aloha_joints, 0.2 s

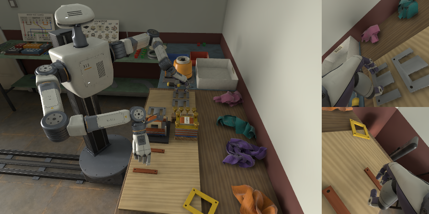R joints 79 27 -88 88 46 -93 99, 633 -140 57, -3 1 -100, 79 -61 -3, 18, tips 17 24 106, 17 70 108, 7 44 74, -10 40 66, -21 39 60. L joints 102 95 -120 129 37 -69 86, 421 451 57, 3 2 -100, -80 -60 -4, 41, tips 15 -19 124, 23 -75 125, 6 -75 125, -10 -40 66, -22 -39 59. Torso joints 617. Base. Camera 1062 -536 807, -51 61 -61, 77 63 -2
[1.786, 1.654, -2.098, 2.260, 0.654, -1.211, 1.498, 0.43, 0.015, -0.019, 0.124, 0.023, -0.075, 0.125, 0.006, -0.075, 0.125, -0.010, -0.040, 0.066, -0.022, -0.039, 0.059, 1.376, 0.467, -1.535, 1.534, 0.795, -1.623, 1.720, 0.18, 0.017, 0.024, 0.106, 0.017, 0.070, 0.108, 0.007, 0.044, 0.074, -0.010, 0.040, 0.066, -0.021, 0.039, 0.060, 0.617, 0.000, 0.000, 0.000]

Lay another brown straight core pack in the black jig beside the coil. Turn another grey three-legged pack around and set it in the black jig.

[1.786, 1.655, -2.098, 2.260, 0.653, -1.211, 1.498, 0.43, 0.015, -0.019, 0.124, 0.023, -0.075, 0.125, 0.006, -0.075, 0.125, -0.010, -0.040, 0.066, -0.021, -0.038, 0.060, 1.338, 0.419, -1.516, 1.390, 0.763, -1.712, 1.892, 0.18, 0.017, 0.024, 0.106, 0.017, 0.070, 0.108, 0.007, 0.044, 0.074, -0.010, 0.040, 0.066, -0.022, 0.040, 0.059, 0.617, 0.000, 0.000, 0.000]
